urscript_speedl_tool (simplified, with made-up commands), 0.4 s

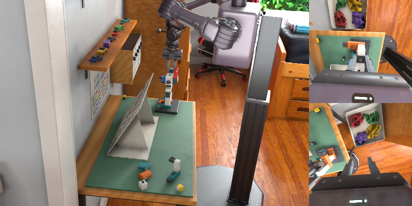R 131 704 2095, 0 100 0, 28 0 96, 44. L 129 727 1902, 0 100 0, 99 0 -15, 23. Base. Camera 954, 2 45 89, 100 -4 0

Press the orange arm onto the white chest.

right: speedl(in_tool([0.000, 0.000, 0.000, 0.00, 0.00, 0.00]), a=5)
right: rq_move(153)
left: speedl(in_tool([-0.005, -0.002, 0.003, 0.00, 0.00, 0.00]), a=5)
left: rq_move(214)
set_base([0.000, 0.000, 0.000])
